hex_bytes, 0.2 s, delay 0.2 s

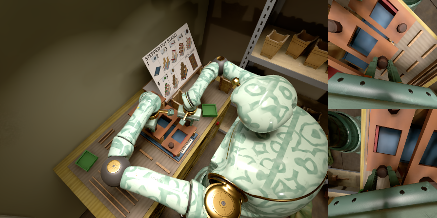R 104 816 476, 0 100 0, -97 0 26, 28. L -73 766 426, 0 100 0, -26 0 -97, 28. Base. Camera 1739, -2 82 57, 100 3 0

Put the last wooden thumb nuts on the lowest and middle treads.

7FA7F98397E680A7FFFFF7FB7FC83A7F87E67FEFFF800800800
